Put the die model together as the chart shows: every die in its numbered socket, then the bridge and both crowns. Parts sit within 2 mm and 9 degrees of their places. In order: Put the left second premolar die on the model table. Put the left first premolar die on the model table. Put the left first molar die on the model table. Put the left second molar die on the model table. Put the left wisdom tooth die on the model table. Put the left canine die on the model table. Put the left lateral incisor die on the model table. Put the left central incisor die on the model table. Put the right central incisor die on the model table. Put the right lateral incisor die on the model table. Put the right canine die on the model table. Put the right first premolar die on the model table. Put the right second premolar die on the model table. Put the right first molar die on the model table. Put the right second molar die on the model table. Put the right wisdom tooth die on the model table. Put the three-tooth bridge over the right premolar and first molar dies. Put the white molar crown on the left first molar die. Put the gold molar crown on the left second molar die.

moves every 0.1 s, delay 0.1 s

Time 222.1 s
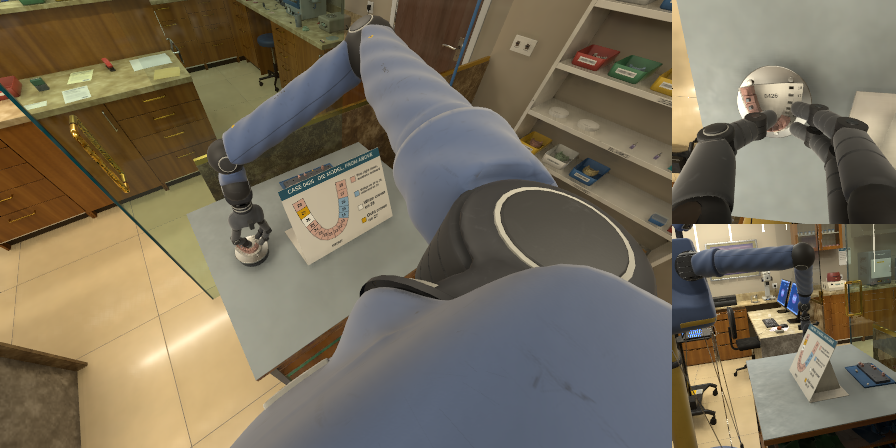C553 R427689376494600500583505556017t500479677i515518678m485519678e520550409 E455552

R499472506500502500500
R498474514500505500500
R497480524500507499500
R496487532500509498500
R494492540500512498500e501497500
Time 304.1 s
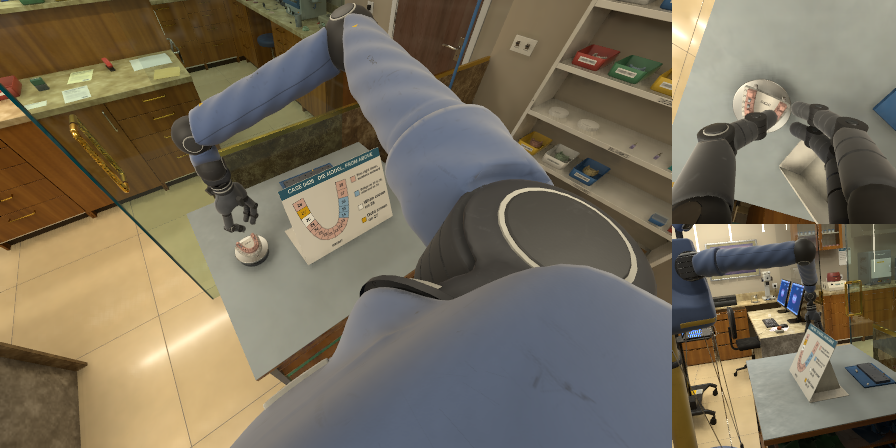C553 R421677385507600505543493590017t500480677i515519678m485519678e509546407 E455552

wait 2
Rt500496501i500504501m500503501
Rt500479506i500521505m500520505
Rt500454507i500543506m500543506
Rt500443501i500558501m500558501
Rt500450494i500547496m500548496
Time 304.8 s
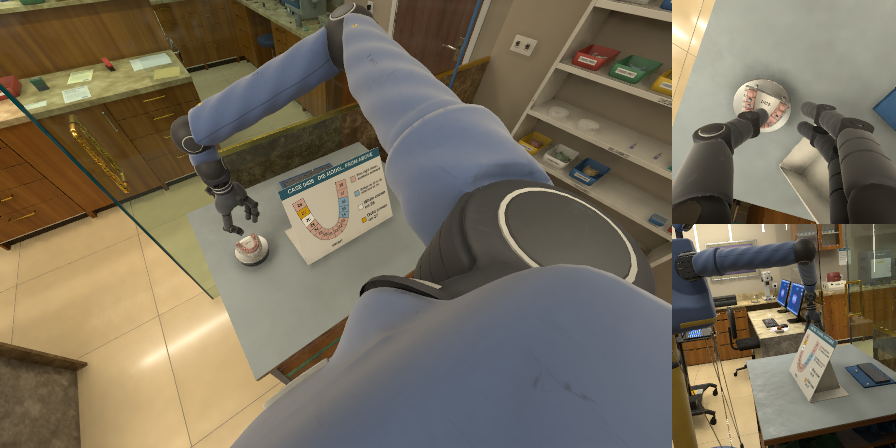C553 R421677385507600505543493590078t500448684i515548685m485548685e509546407 E455552

Rt500471493i500532493m500532493
Rt500486495
Rt500495498
hold
R500497498t500508500i500492500m500492500
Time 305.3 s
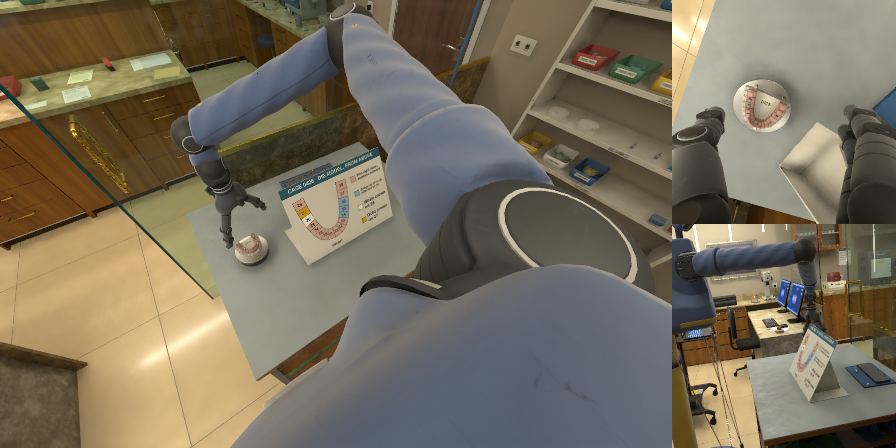C553 R421677385507600505543493590152t500408677i515589678m485589678e509546407 E455552

R500493498t500513500i500488500m500488500e500494500
R500487499t500512500i500489500m500489500e501490500
R500481499t500509499i500490499m500490499e502489500
R503479502t500507500i500489500m500490500e507492501
R506480507500502499500t500506500i500489500m500489500e508488501
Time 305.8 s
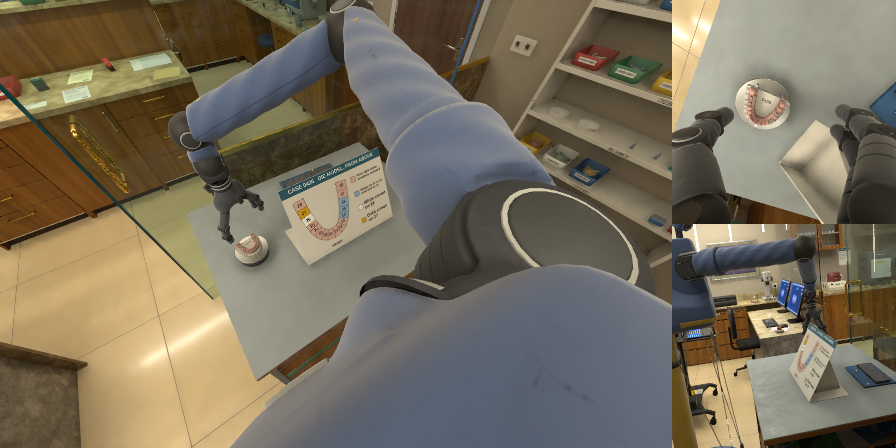C553 R421672385507600505543493590128t500423677i515574678m485574678e510541407 E455552

R510486513500504499500t500506500i500488500m500489500e508482500
R513491518500506499500t500507500i500489500m500489500e509483500
R517498523499508498500t500507500i500489500m500489500e514494502
R520502528499510498500t500508500i500488500m500489500e517502503
R523507534499512498500t500509500i500488500m500489500
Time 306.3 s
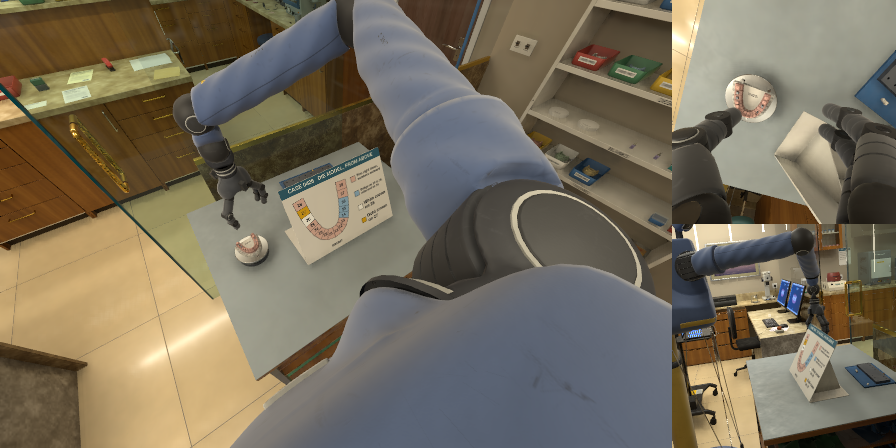C553 R427667393509600503550493586104t500432677i515558678m485559678e515535407 E455552

R526511538499513498500t500509500i500488495m500488496
R529514540499515498500t500509500i500488489m500488491
R530517541499516498500t500509500i500487483m500488485
R529518542499516498500t500509500i500489487m500489486
R528519541498515498500t500511493i500490493m500490491
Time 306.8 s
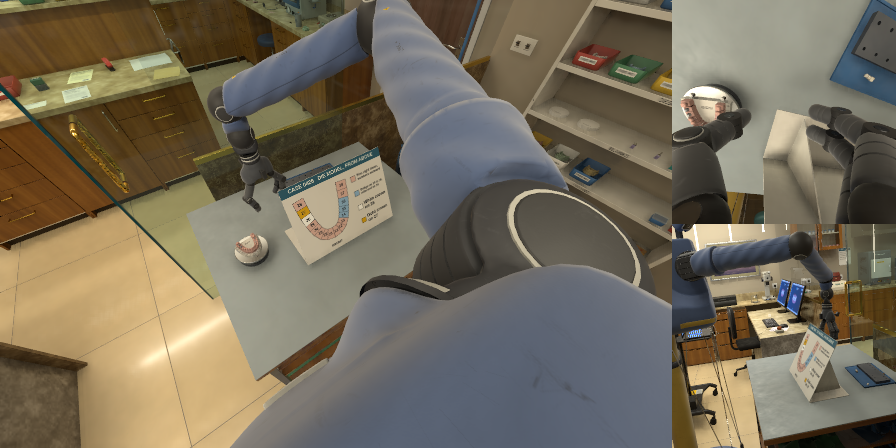C553 R441674414512599498570493571070t500446677i515538667m485539669e527540409 E455552

R528519540498515498500t500512487i500497498m500496496e511514502
R527518538499514499500t500512483i500496499m500498498e508512501
R526518536499514499500t500512488m500496500e506514501
R524518532499513499500t500509494e503516501
R522518529499512499500t500504501m500499500e501520501
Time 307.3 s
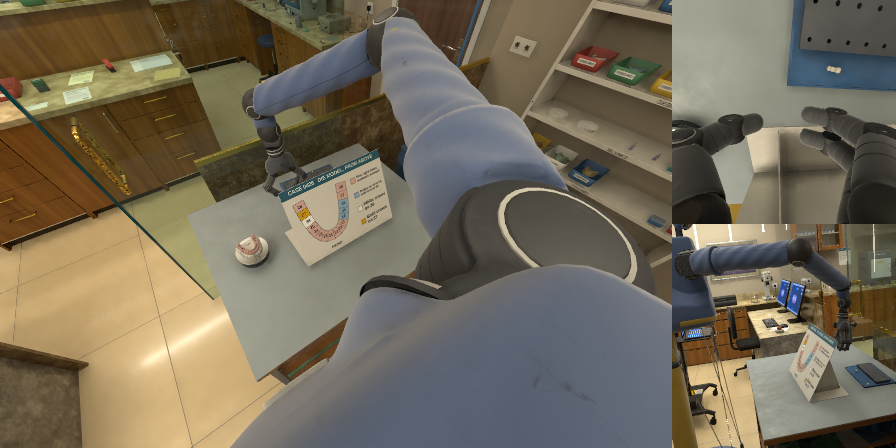C553 R455686435514599490586493550042t500465660i515529660m485530660e533548409 E455552

R518514527500511499500t500496503i500497499m500499499
R516515523500509499500t500495501i500499500m500499500
R515515519500508499500t500504498i500501500m500499500
R512513516500507500500t500506497i500501500
R510512513500505500500e495518499
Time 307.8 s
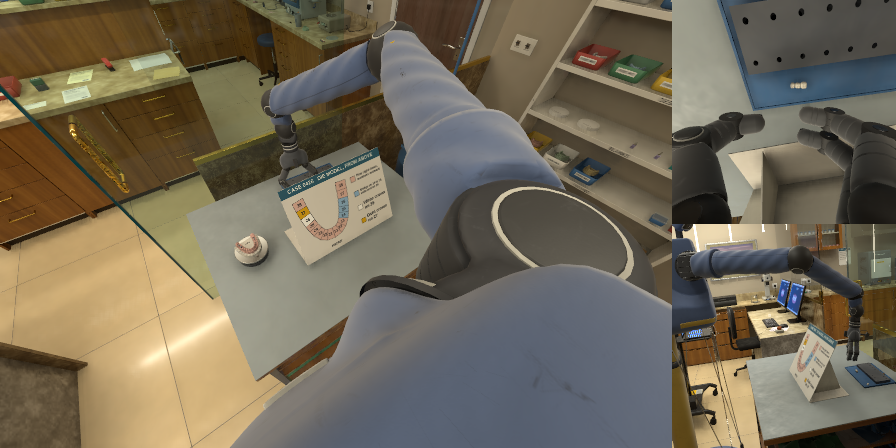C553 R465695449513598484595493532037t500468660i515527660m485527660e533555409 E455552

R508511510500503500500e494519499
R506510506e491515500
R504508503
R502505501
R501502499
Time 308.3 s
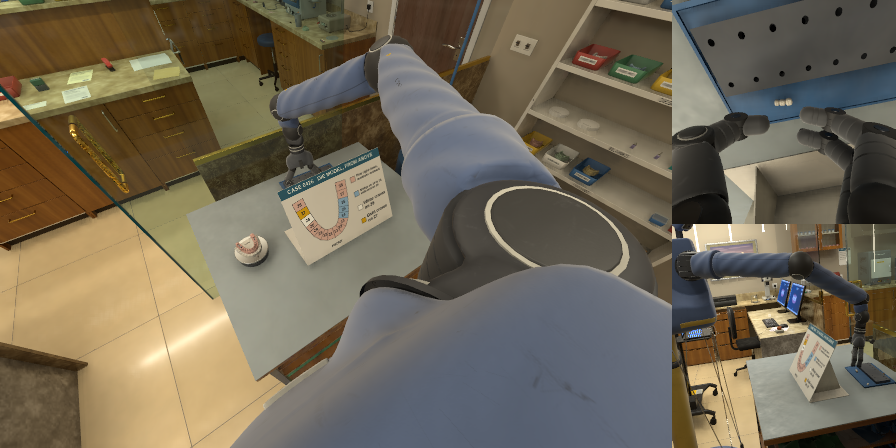C553 R469701454512598483596493528034t500471658i515528660m485527660e532560409 E455552

R500500498500501500500
hold
hold
hold
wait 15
R500500499
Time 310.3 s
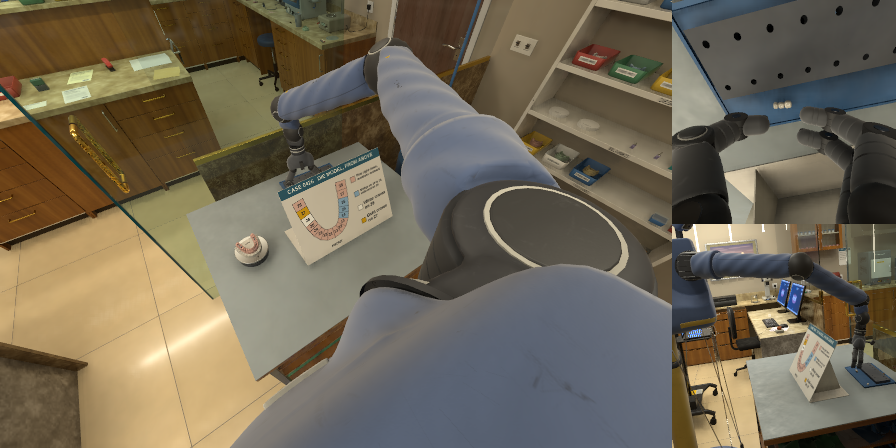C553 R469702454512598483596493527034t500471658i515528660m485527660e532561409 E455552

R499502499
R499506499
R499508499
R500509499
R500507499501499499500
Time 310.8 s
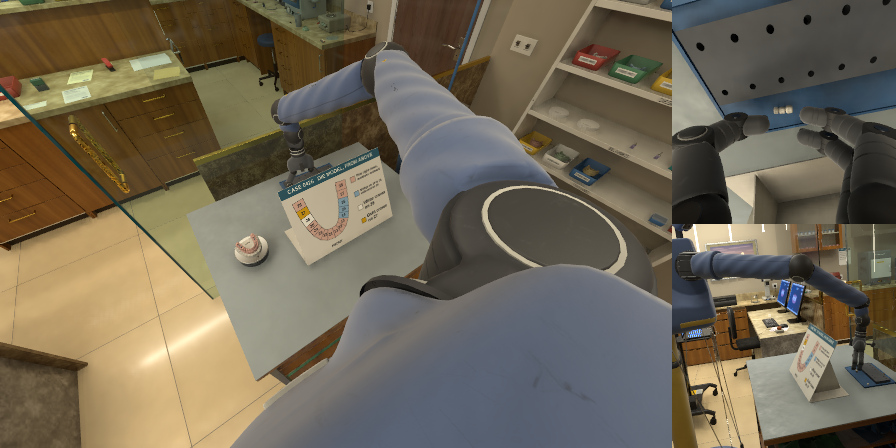C553 R468706454512598483596493527034t500471658i515528660m485527660e530563408 E455552

R500506499
R499504498500500500500
R500502498
R500500499
hold
